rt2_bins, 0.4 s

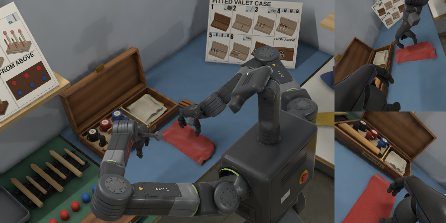R 435 -102 76, 2 -1 -100, 100 -5 2, 58, tips 15 10 124, 24 83 126, 6 83 125, -10 40 66, -22 39 60. L 431 158 183, 0 0 -100, -53 85 0, 43, tips 15 -18 124, 24 -76 125, 6 -76 125, -10 -40 66, -21 -40 59. Base. Camera -484 926 1496, 51 -51 -69, -73 -68 -5

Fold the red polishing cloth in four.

0 132 129 112 128 128 130 102 128 128 128 128 128 128 128 128 128 128 128 128 128 128 128 128 128 128 128 128 128 140 128 128 128 128 128 128 128 128 128 128 128 128 128 128 128 128 128 128
